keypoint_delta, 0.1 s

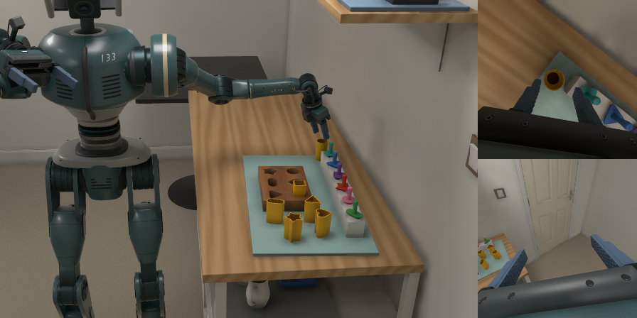R -400 450 1237, 78 32 -53, -48 -23 -85, 110. L 314 872 1948, 31 94 16, 46 0 -89, 56. Base. Camera 1797, 1 45 89, 100 -2 0

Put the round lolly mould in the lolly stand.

R500500499 L504510509502500505498500503 B500500500
